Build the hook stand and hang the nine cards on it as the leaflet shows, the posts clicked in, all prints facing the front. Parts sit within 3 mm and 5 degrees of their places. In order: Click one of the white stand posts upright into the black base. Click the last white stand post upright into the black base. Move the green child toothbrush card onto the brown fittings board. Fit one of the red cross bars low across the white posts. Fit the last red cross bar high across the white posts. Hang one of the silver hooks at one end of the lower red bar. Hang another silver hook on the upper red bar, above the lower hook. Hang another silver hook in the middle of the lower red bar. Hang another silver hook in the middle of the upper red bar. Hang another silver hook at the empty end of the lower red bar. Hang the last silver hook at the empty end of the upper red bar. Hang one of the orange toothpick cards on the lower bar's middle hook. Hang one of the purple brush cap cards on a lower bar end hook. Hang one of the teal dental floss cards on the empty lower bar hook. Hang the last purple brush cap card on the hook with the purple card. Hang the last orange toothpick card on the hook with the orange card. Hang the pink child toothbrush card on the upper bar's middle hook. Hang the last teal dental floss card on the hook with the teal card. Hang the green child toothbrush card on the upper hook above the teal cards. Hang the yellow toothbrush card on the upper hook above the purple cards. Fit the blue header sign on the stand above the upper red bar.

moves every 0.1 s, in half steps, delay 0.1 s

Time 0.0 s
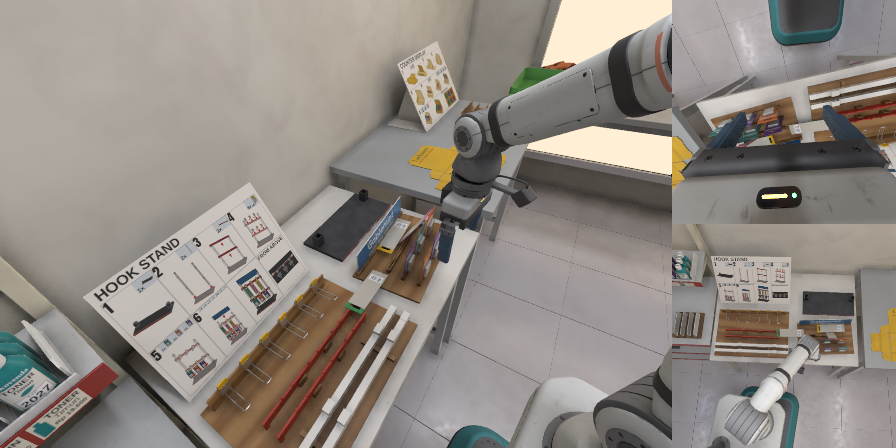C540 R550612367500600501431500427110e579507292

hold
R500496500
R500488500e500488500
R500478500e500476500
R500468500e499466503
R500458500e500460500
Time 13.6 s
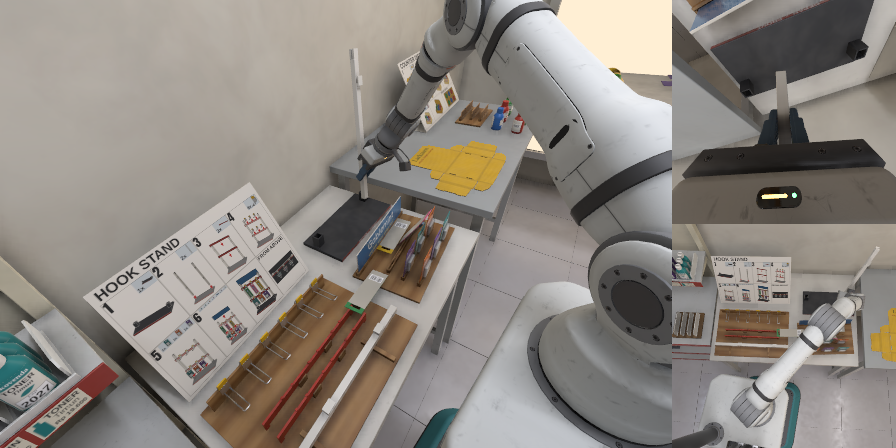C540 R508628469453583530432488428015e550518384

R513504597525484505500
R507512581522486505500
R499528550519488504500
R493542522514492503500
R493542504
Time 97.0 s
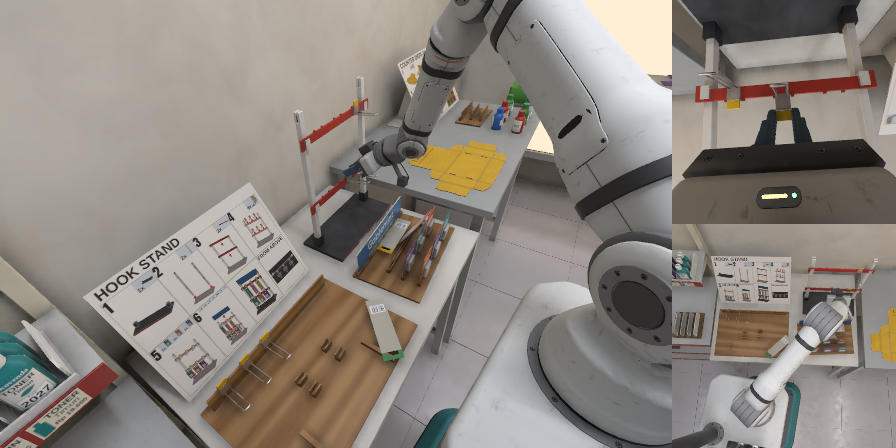C540 R496617455433558547442500419021e548507378

hold
R500500500
hold
hold
hold
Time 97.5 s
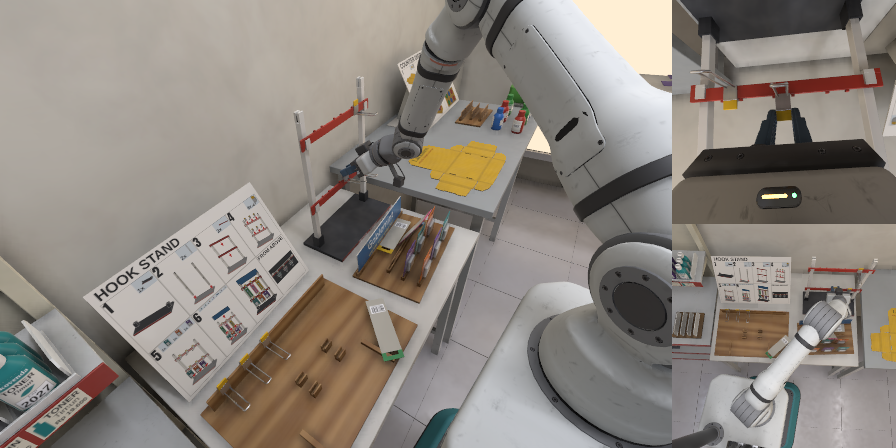C540 R495617456433558547442500419021e548507378

R496502501501498502500
R492506505
R488506508
R490506507
R495508503
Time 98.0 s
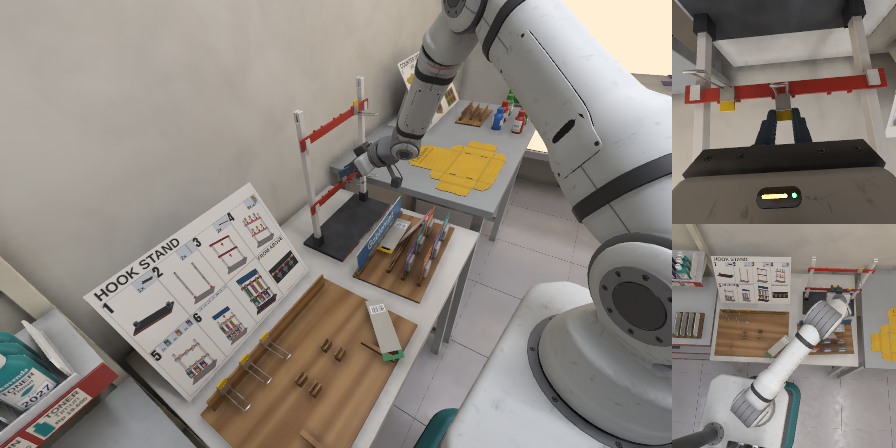C540 R493618457432557547443500418021e547509379

R498508501
R500510500
R500512500
R502512499
R502508499
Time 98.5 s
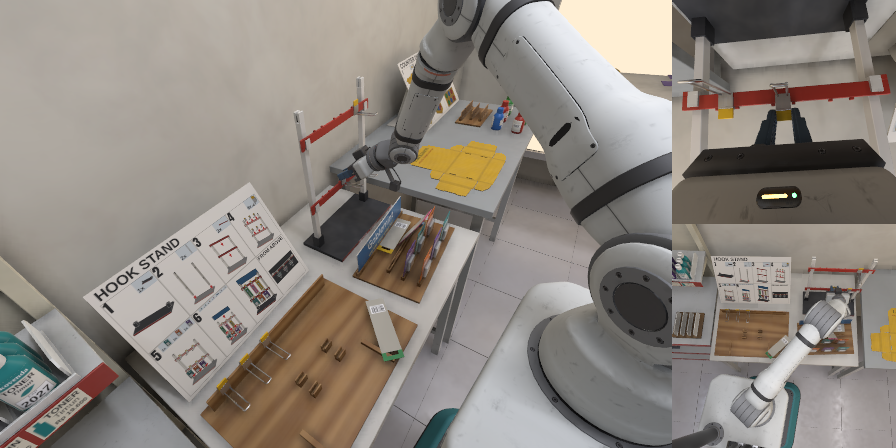C540 R493621457433557547443500418021e546511380

R502506499
R500502500
hold
hold
R500502500
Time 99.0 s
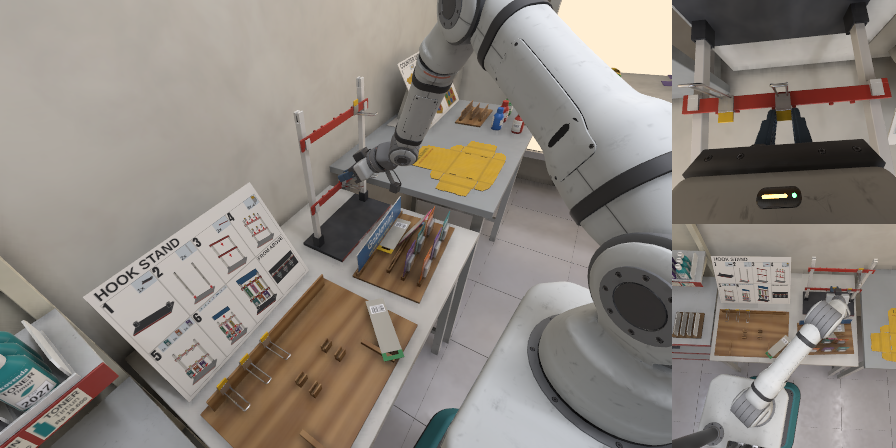C540 R493623457432557547443500418021e546512380

R500506500502500499517
R502506499
hold
hold
hold
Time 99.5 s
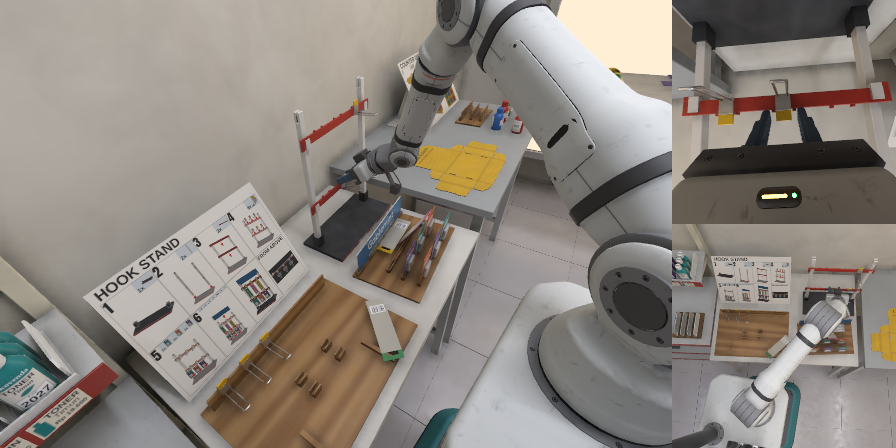C540 R493624457433557547443501418038e546513381

hold
R507492496
R517486486
R532482477
R540484462
R526494440
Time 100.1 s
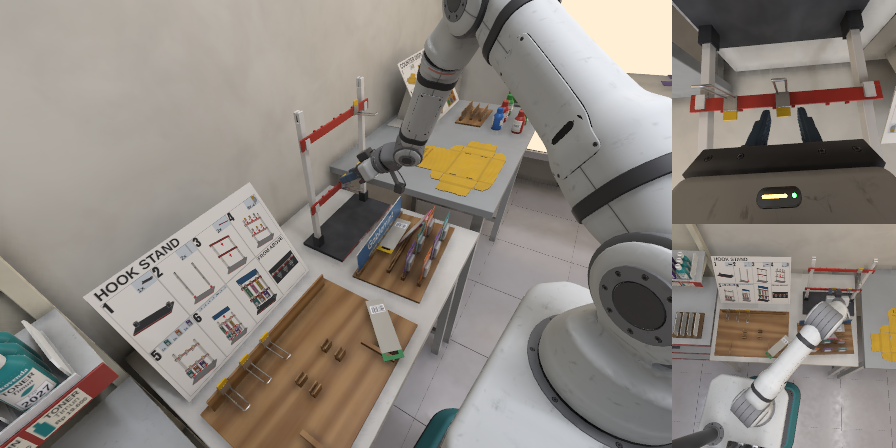C540 R498621453433557548443501418038e550507379

R503504420
R481512405
R470514398
R463516395
R458514396
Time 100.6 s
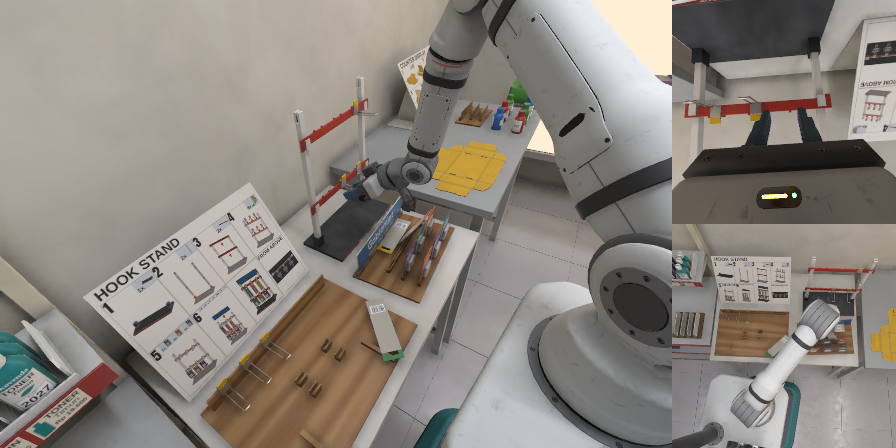C540 R497622432433557548442501418038e546502374

R457514397
R455514398
R453514399
R452516397501500502500
R452516397
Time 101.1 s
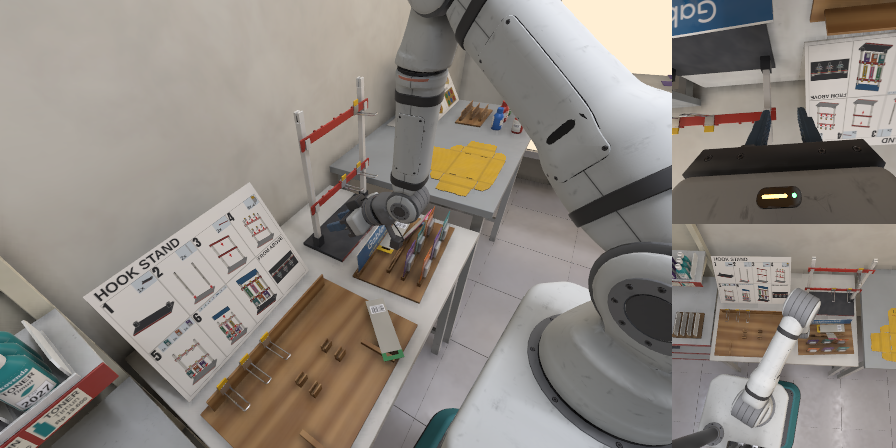C540 R485626404433557548442501418038e530501367

R452516400
R451516403
R451518403
R452518405
R453520406499500503500
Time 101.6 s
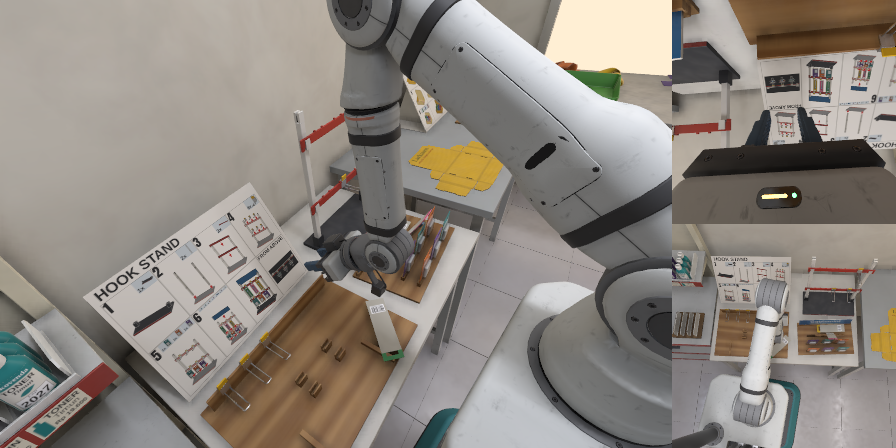C540 R472631377433556548442501418038e507506354

R453524409
R452526412
R450530416
R450536420
R453542435501500502500
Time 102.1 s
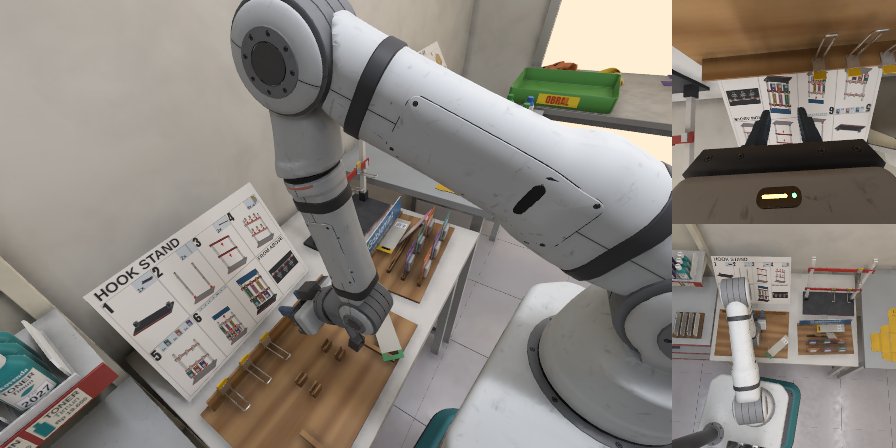C540 R458639351432555548442500418038e483516326

R460546452
R472538475
R483528492
R493514500
hold
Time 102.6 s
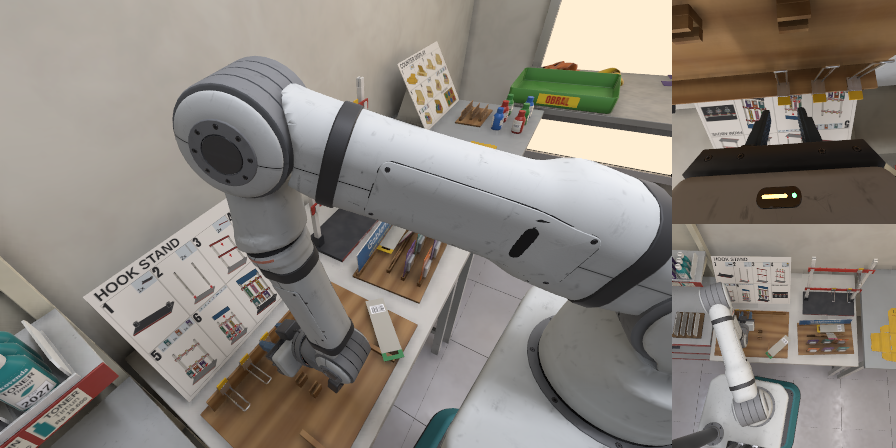C540 R450648342432555549442500419038e477525318

hold
hold
hold
hold
R496504505
R489510509
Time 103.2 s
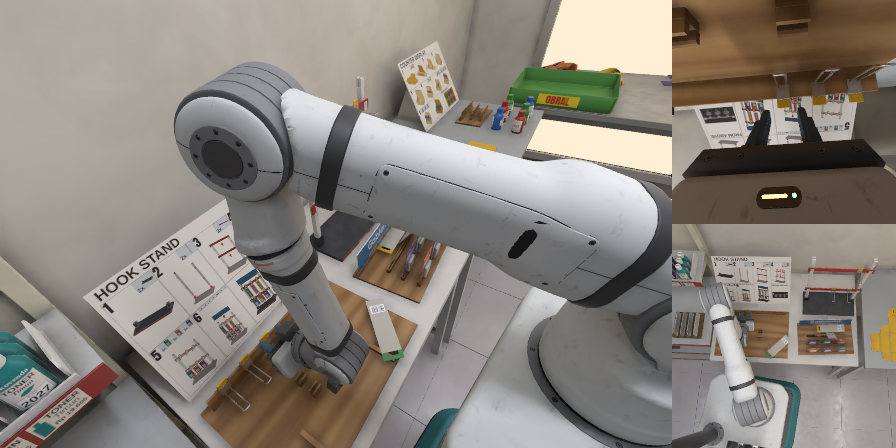C540 R449649342432555548442500418038e477525318

R483520514
R478524517
R481522515
R485514510
hold
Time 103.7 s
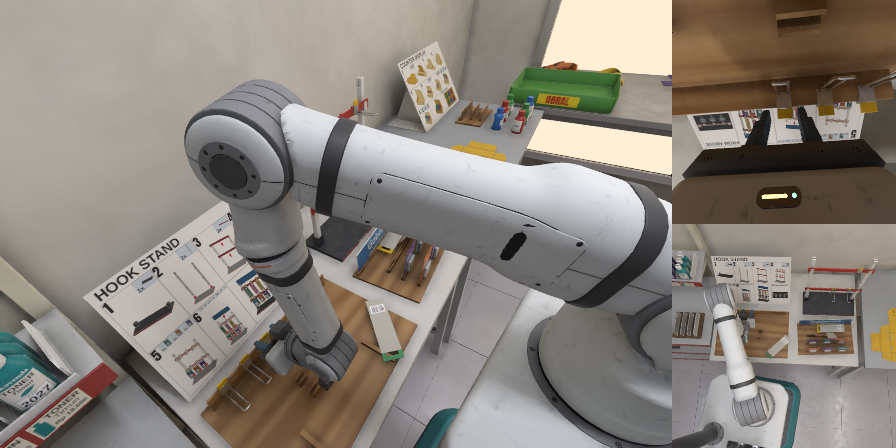C540 R445654346432555548442500419038e476530321

hold
R500500500500500500496
hold
R500500500500500500496
hold
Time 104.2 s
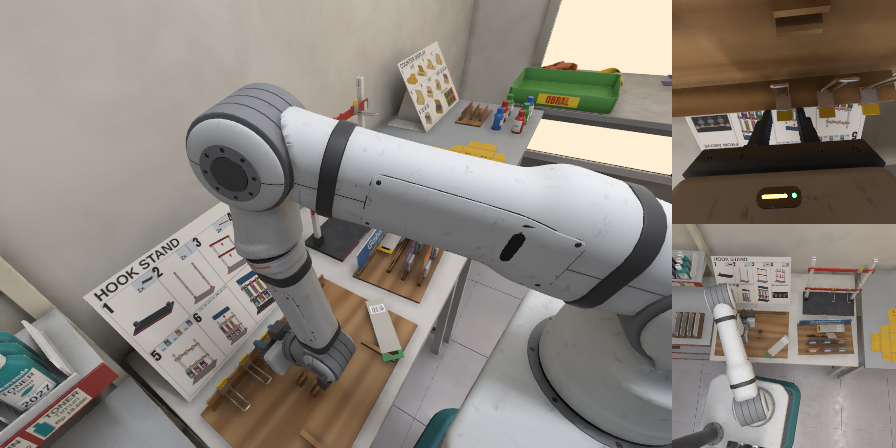C540 R444654346432555548442500418031e476530321

R500498500500500500496
hold
R500500500500500500496
hold
R502500499500500500496
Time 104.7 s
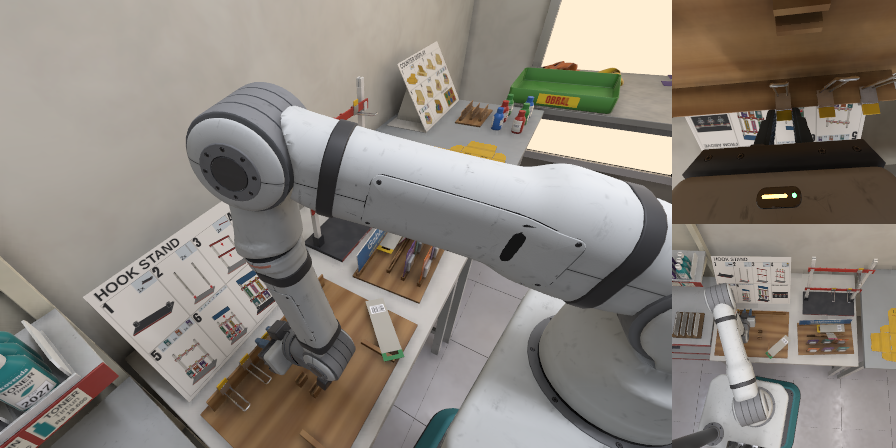C540 R444654346432555548442500418023e476530321

hold
R502500499500500500496
R502500499500500500505
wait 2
R502488499
R502474499
R503454498
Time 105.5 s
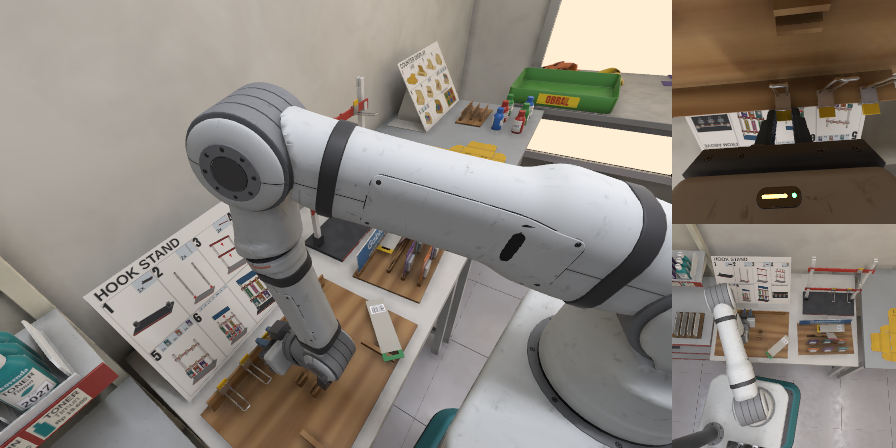C540 R444654346432555548442500418021e476530321

R508438502
R520426520
R533420543
R542422561499500498500
R546428570
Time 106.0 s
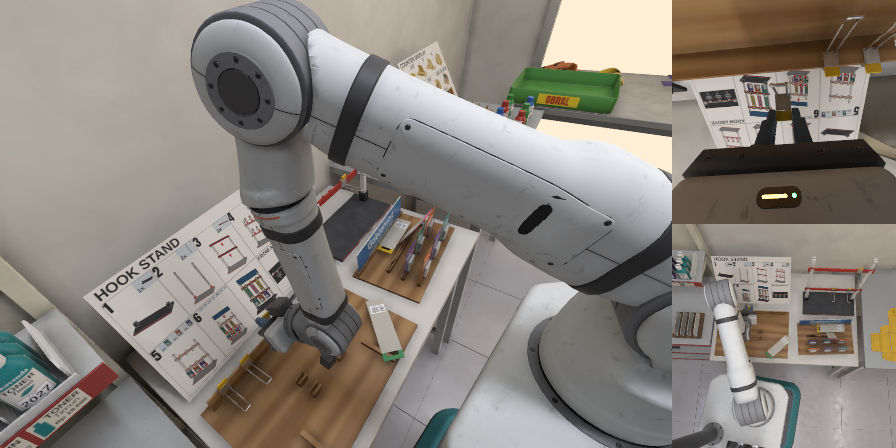C540 R450635352432555548442500418021e488508327

R546432575
R548434578
R548436578
R550436580
R548438581
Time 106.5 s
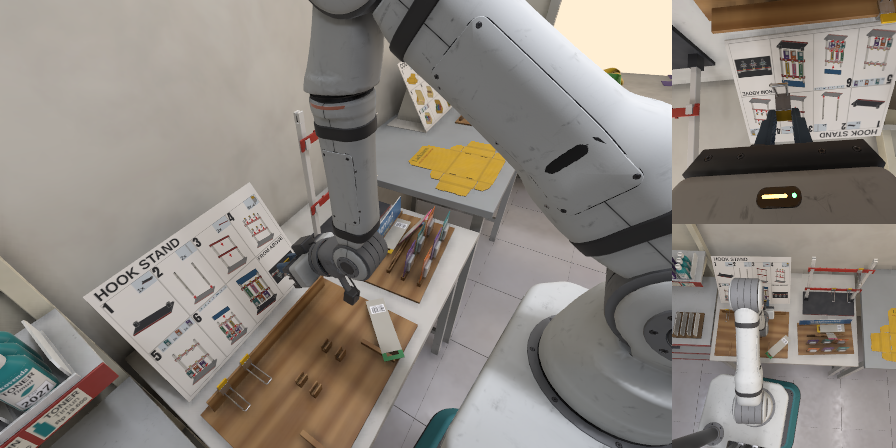C540 R461618371432556548442500418021e506493340

R548440581
R548440581499502498500
R549442583
R549442583
R550442584
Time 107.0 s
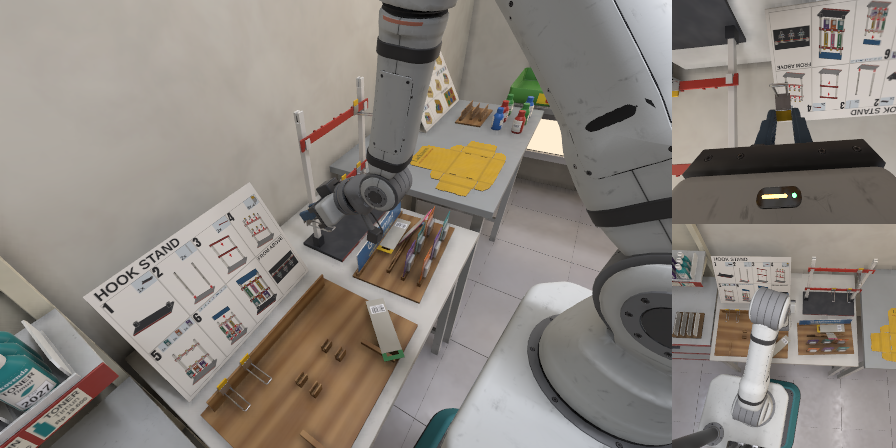C540 R476601395433556548442500419021e533478345

R548442585
R549442583
R547444584
R546444585
R546444585
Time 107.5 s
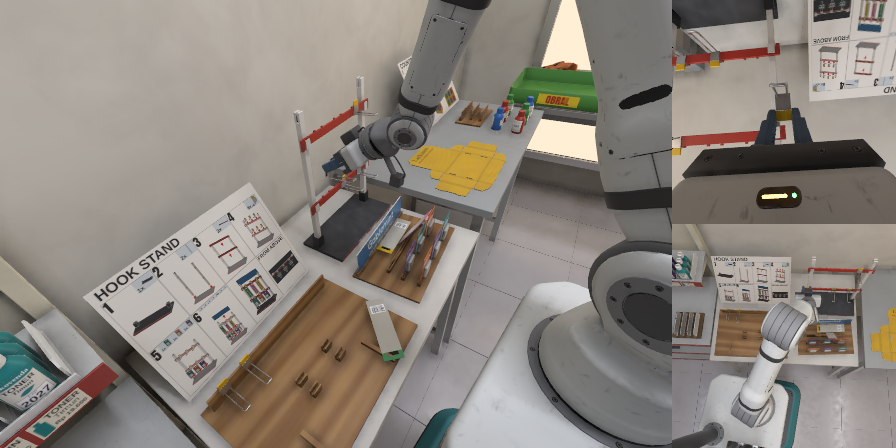C540 R488587415433556548442500419021e546474345

R544444586
R542444587
R539446589
R531452585
R519462576
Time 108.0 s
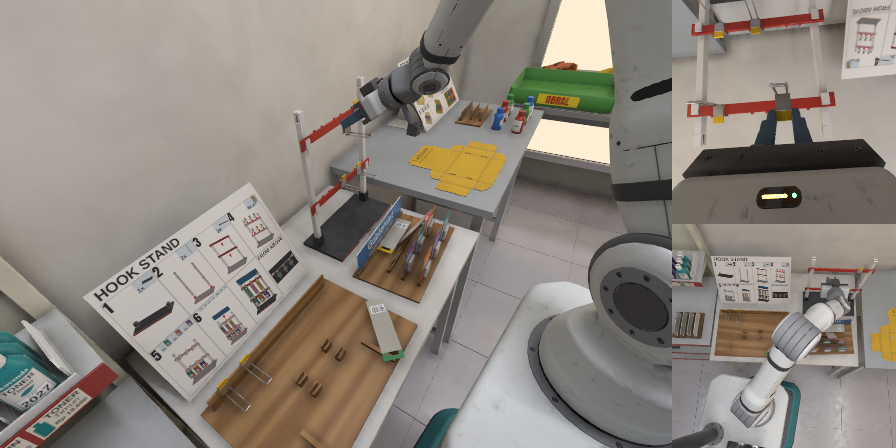C540 R499572439433556548442500419021e555473348

R493484562
R470502546
R465510527
R475508516
R488504508
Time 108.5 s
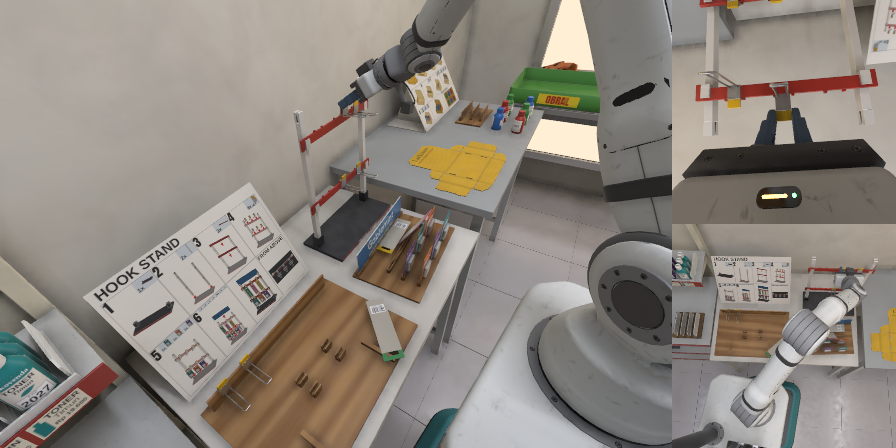C540 R497568454433557548442500419021e554479355

hold
hold
hold
R498500501
R495502503
R492504505
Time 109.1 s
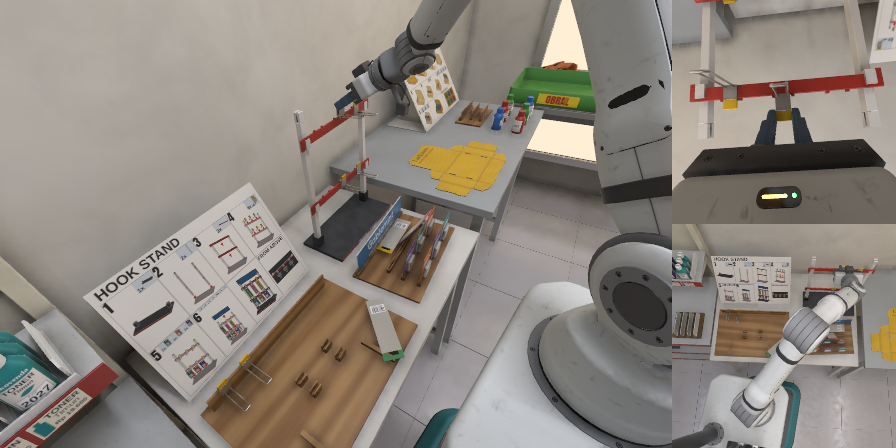C540 R495569455433556548442500419021e553480356

R490506507497500499500
R492506505
R493504504
R497504502
R500508500
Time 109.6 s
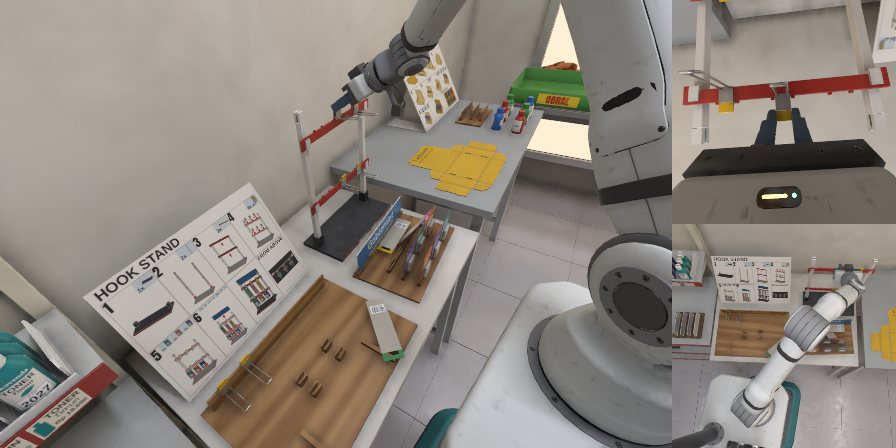C540 R493570457433557547442499419021e552481358

R500512500
R500512500
R500512500
R500510500
R500506500
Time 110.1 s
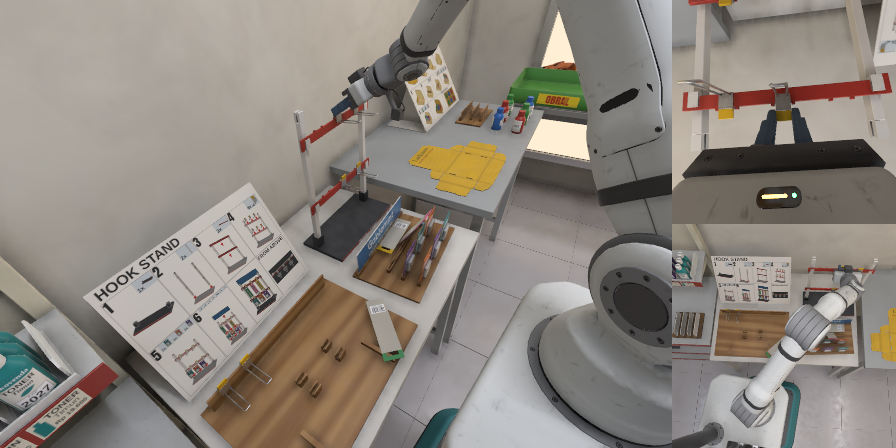C540 R493573457433557547442499419021e551483359

hold
hold
hold
R500504500
R500506500500498500517
hold
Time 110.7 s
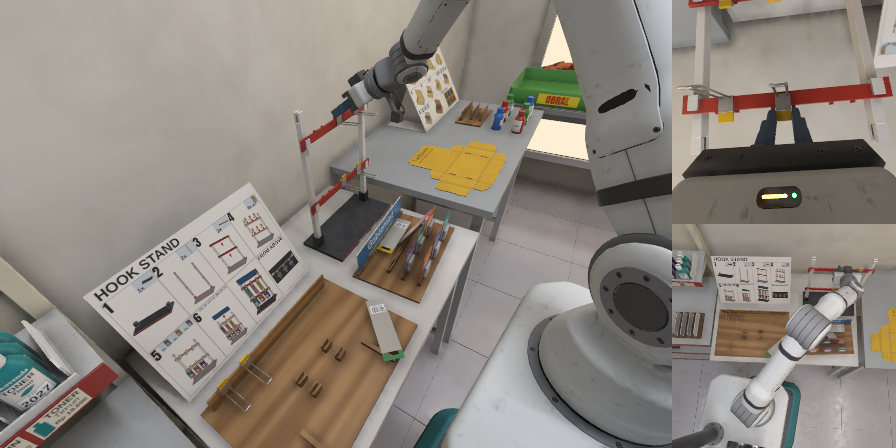C540 R493574457433557547442499419021e551483359

hold
R500500500
hold
hold
hold
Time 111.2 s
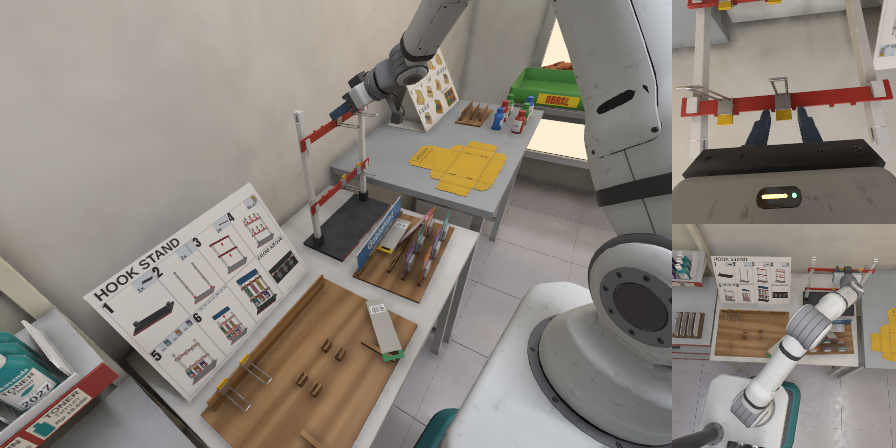C540 R493575457433557547442499418038e551483360

hold
R508494495
R517486486
R532482477
R539486465
R527502447
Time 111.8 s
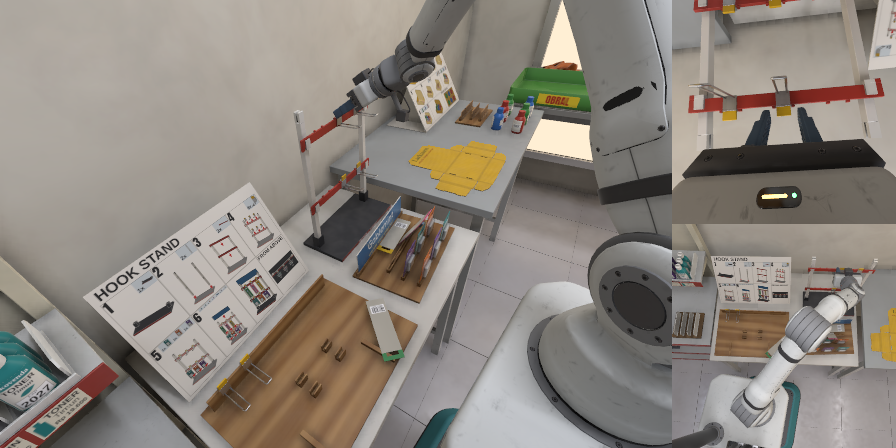C540 R496572454433557547442499418038e554481357

R506522429
R483536415
R472544409
R466548408
R463546407
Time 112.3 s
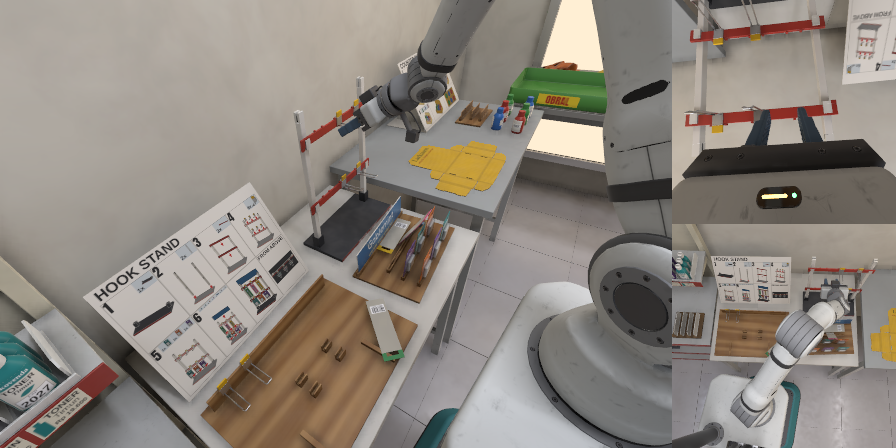C540 R497579435433557547442499418038e553475350

R462546408
R460548409500500500500
R458548410
R458548410
R458546410
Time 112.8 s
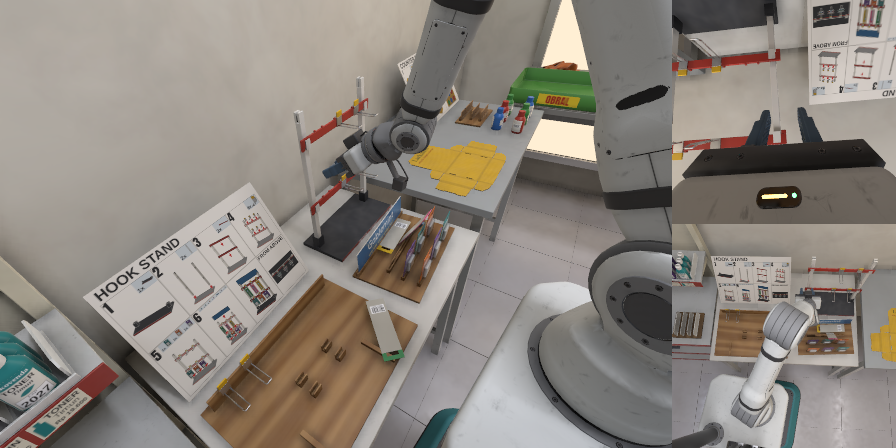C540 R487592410433557547442499419038e544475346

R458546410501500502500
R456548410
R454548411
R455548412
R458546413
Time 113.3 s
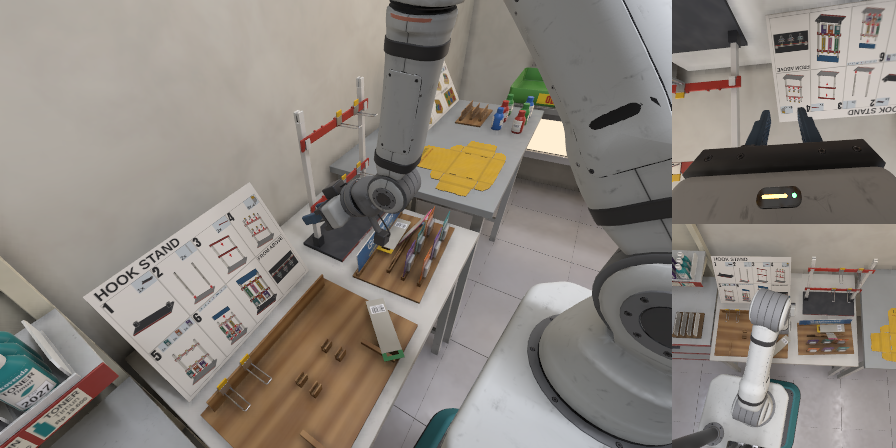C540 R475605386433556548442500419038e527481344

R456548414
R456548414
R457550416
R457550419501500502500
R456550421
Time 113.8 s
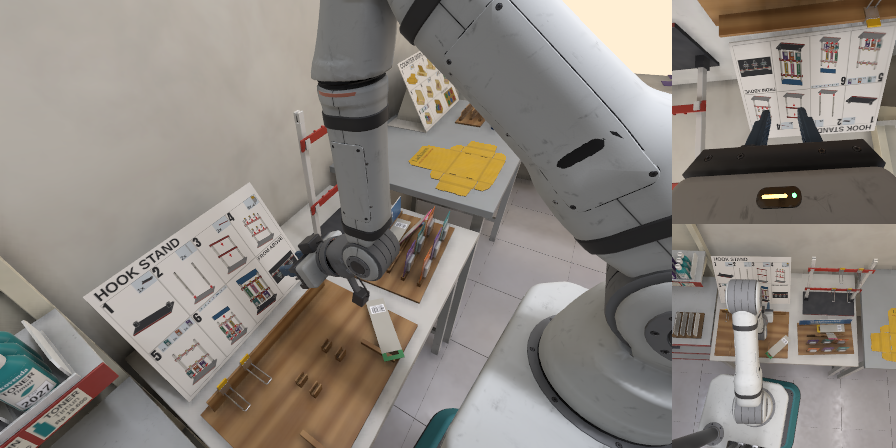C540 R462619360433556548442500419038e499495331

R457550423
R458552425
R458554427
R458556432
R457558437503500501500
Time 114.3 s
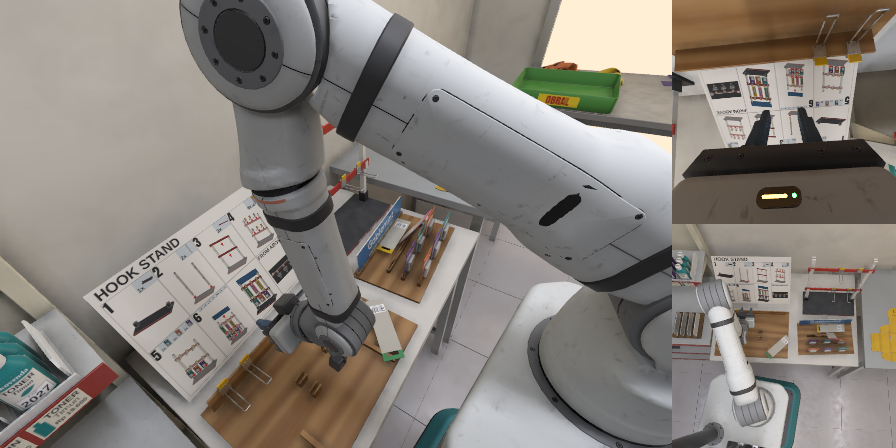C540 R450634340432555548442499419038e482510312

R460560450
R466558462
R478544481498498501500
R487528494
R493512500
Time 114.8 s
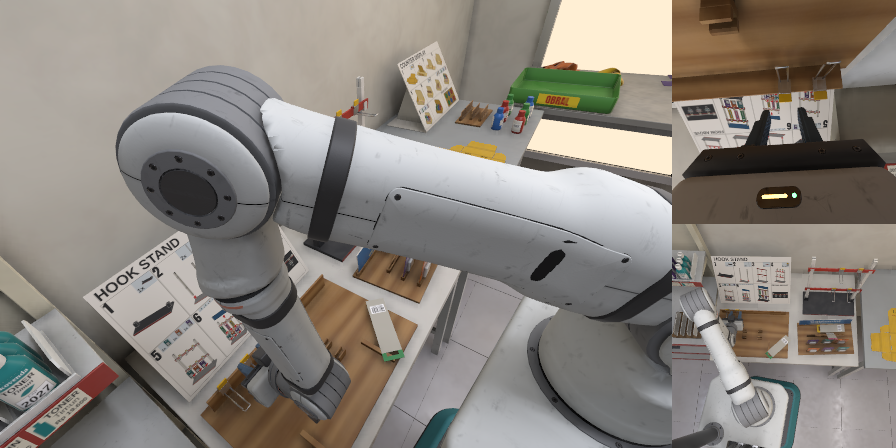C540 R442647330432555549442500419038e475523302

R498504501500500500500
hold
hold
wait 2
R497504502
R490510507
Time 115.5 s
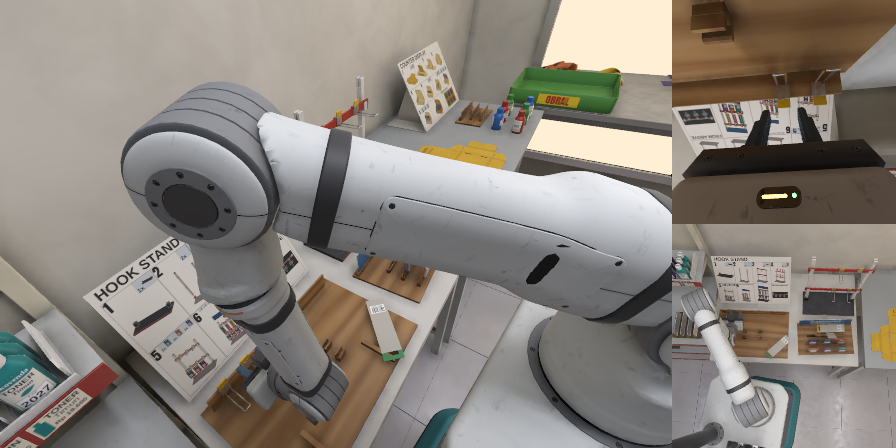C540 R441649330432554548442500419038e474525303

R482518512
R478522517499500498500
R481520515
R487514509
hold
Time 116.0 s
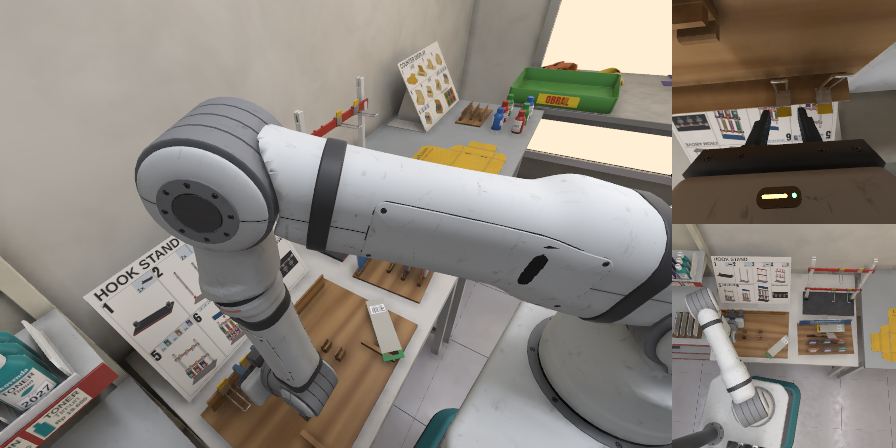C540 R437653333432555548442500419038e473529306

R500502500
R501500502500500500496
hold
R500500500500500500496
R500500500500500500496
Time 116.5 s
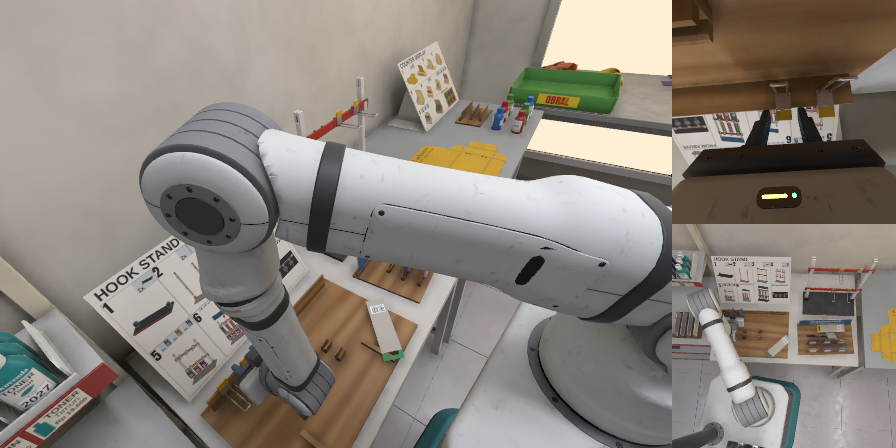C540 R436654334432555548442500419035e473529306

hold
R500500500500500500496
R502500499500500500496
hold
R500498500500500500496
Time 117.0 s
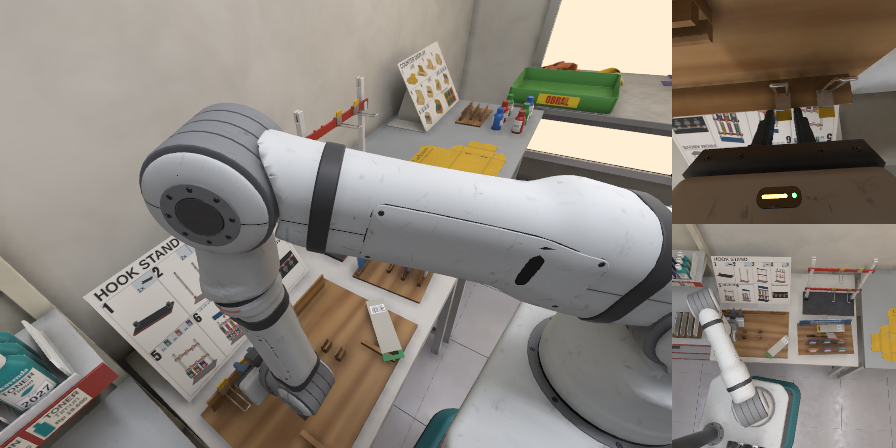C540 R436654333432555548442500419027e473530306

hold
R500500500500500500496
hold
R500500500500500500496
hold
R500500500500500500496
R500500500500500500505
hold
R500498500
R500488500
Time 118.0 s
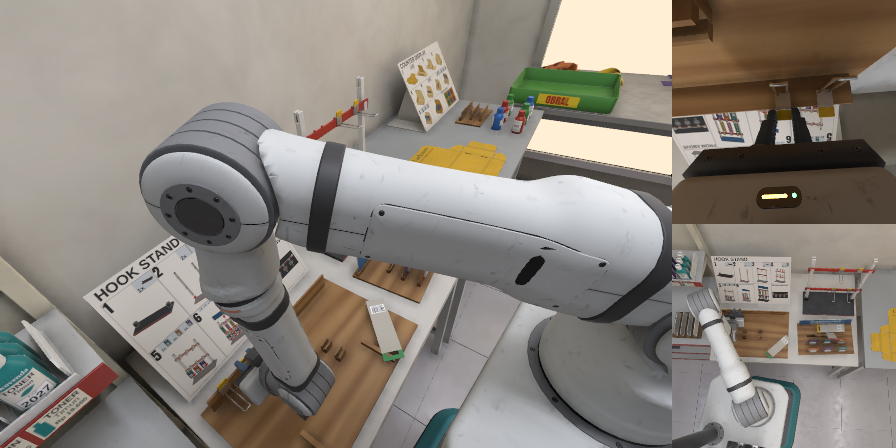C540 R436654334432555548442500419021e473529306

R502474499
R503456498
R508442502
R522436524
R537438550
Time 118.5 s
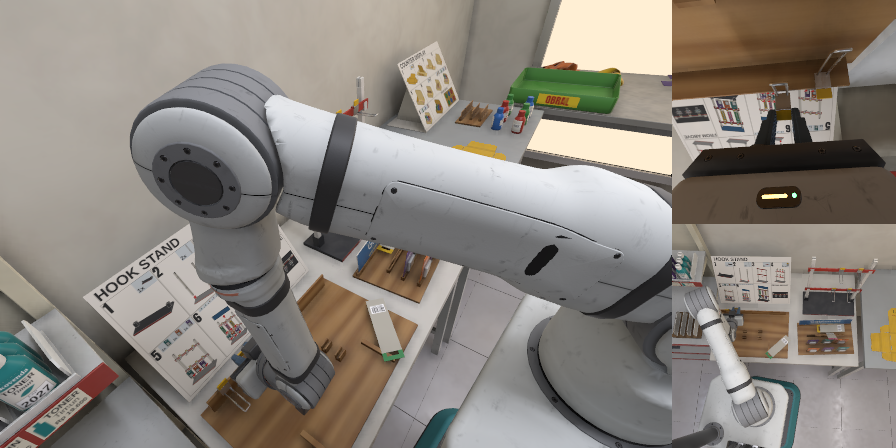C540 R437646333432555548442500419021e476521306

R548446574499500498500
R554454584
R556462590
R557468592
R556472593
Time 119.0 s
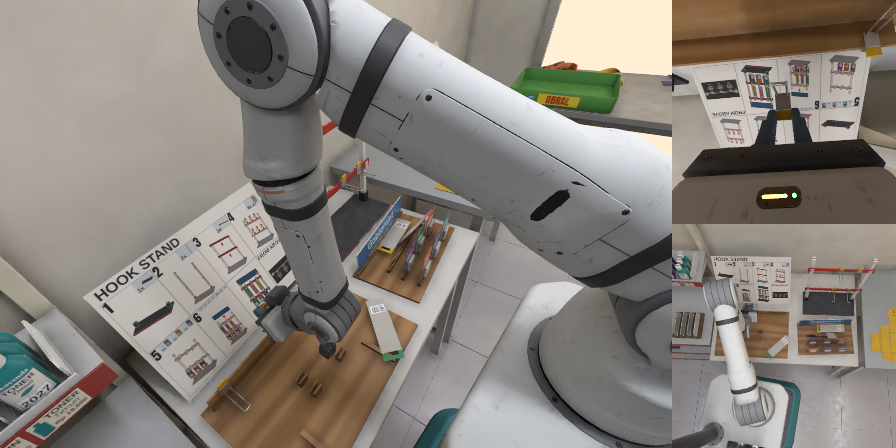C540 R451631355432556548442500418021e491505330

R557472594
R557474594
R557476594499502498500
R555478595
R555478595
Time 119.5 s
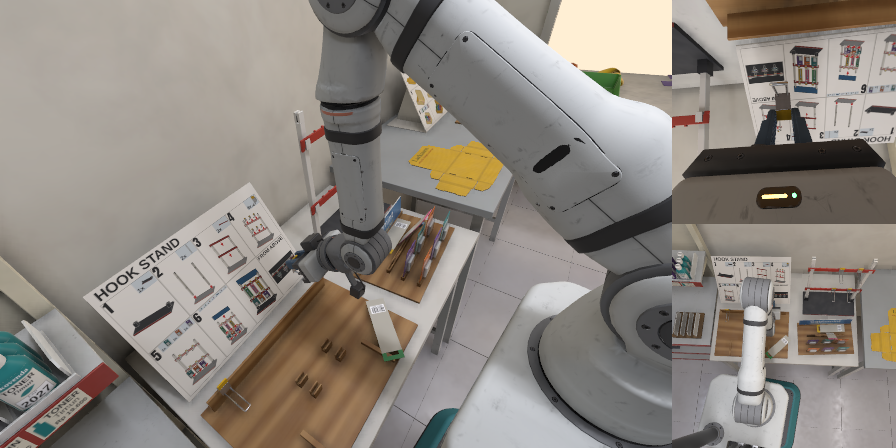C540 R465625378433556548442500419021e507499348

R555480595
R553478597
R553478597
R552480598
R550482599
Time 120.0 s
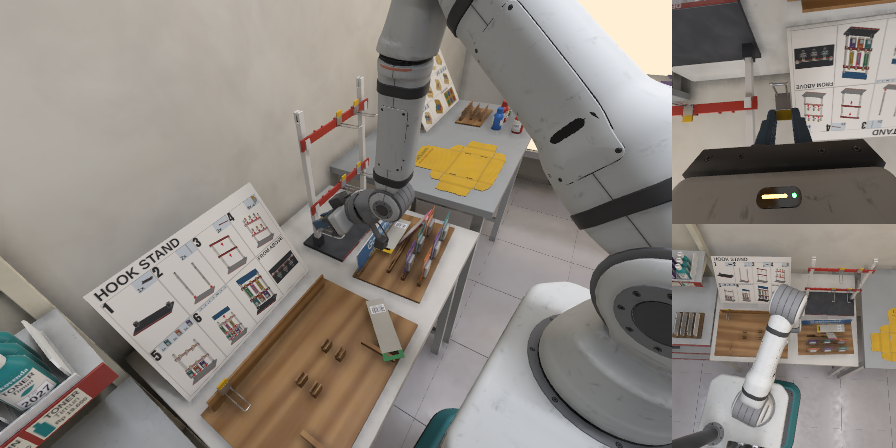C540 R479619404433557548442500419021e528495361

R545482599
R535484594
R522490586
R495500565
R471508547
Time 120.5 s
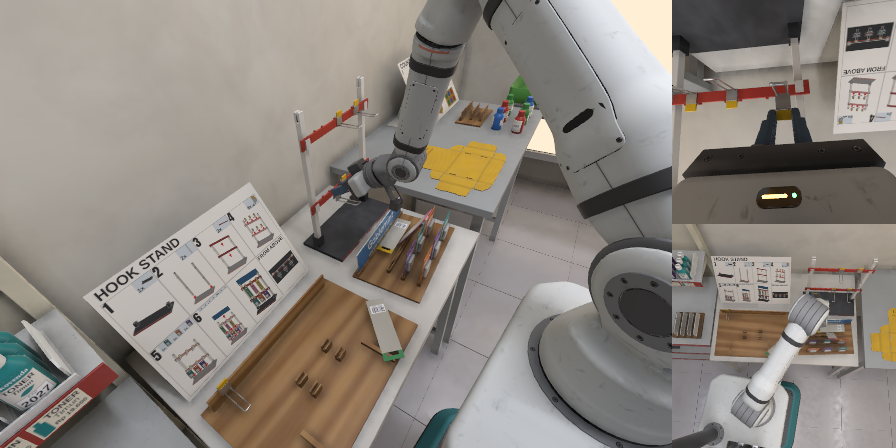C540 R489615430433557548442500419021e541496369

R464510528500500500500
R475510516
R488504508
hold
hold
